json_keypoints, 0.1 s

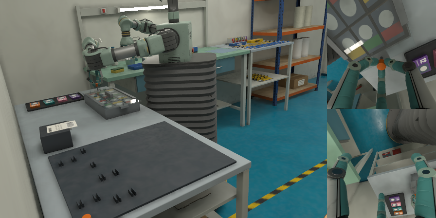R 385 -204 199, 0 1 -100, 10 100 1, 142, tips 0 -82 147, 71 41 147, -71 41 147. L 517 88 97, 0 0 -100, 75 66 0, 16, tips 0 15 146, 14 -8 146, -15 -8 146. Base. Camera -182 1588 478, 18 -92 -34, -98 -16 -8
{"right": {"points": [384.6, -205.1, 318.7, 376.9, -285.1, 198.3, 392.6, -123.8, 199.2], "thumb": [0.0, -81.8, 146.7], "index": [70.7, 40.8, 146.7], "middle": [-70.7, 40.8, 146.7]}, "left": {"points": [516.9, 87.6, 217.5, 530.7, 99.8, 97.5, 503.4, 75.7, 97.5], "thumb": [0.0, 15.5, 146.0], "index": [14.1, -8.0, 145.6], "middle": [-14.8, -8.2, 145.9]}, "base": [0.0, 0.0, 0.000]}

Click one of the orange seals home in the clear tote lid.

{"right": {"points": [384.7, -205.2, 318.6, 377.0, -285.3, 198.2, 392.7, -124.0, 199.0]}, "left": {"points": [517.3, 86.4, 214.2, 524.8, 94.7, 94.2, 508.6, 80.3, 94.2], "thumb": [0.0, 9.7, 143.2], "index": [6.3, -4.9, 141.8], "middle": [-5.1, -3.4, 141.1]}, "base": [-0.3, 0.1, 0.000]}
